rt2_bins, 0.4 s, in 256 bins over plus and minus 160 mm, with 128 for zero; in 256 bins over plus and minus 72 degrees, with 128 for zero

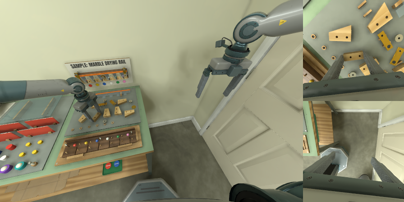R 474 -321 277, 0 0 -100, 0 -100 0, 128. L 578 351 26, 0 0 -100, 93 -36 0, 69. Base. Camera 136 -6 599, 70 -5 -72, -7 -100 0

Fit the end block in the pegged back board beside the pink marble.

0 128 128 128 128 128 128 0 120 116 157 128 128 100 137 128 128 128
